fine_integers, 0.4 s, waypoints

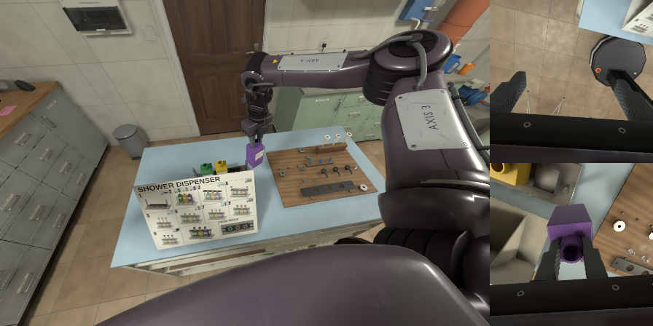R 563 -206 283, -1 0 -100, 35 -94 0, 26. L 325 485 457, 0 0 -100, 0 -100 0, 110. Base. Head -17 52. Camera 126 -22 753, 59 -19 -79, -30 -95 0
56288,-20565,28345,-30891,-5639,77,2605,32486,48476,45742,-31416,3,18,11000,0,0,0,-3040,9059

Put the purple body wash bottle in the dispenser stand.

60649,-12893,25866,-31373,741,53,0,32601,48626,45617,-31424,7,16,11000,-1,-2,2,-3013,9058
